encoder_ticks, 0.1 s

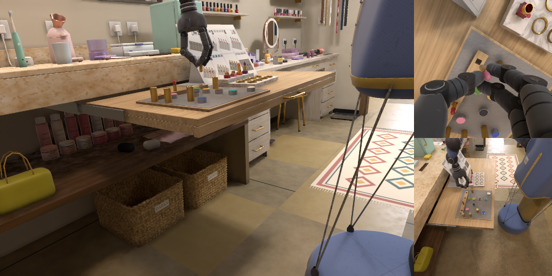R joints 120 17 -119 105 -67 30 -19, 698 -14 929, -13 -3 -99, -97 -22 13, 0, tips 0 -9 175, 15 14 178, -15 1 174. Torso joints 566. Base. Camera 164 985 987, 44 -84 -31, -89 -44 -7
3418,2246,699,3238,1281,2393,1831,0,0,-9,175,15,14,178,-15,1,174,566,0,0,2048

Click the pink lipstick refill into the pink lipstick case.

3447,2286,696,3267,1265,2415,1806,0,0,12,163,15,-9,168,-15,-9,168,566,0,0,2048
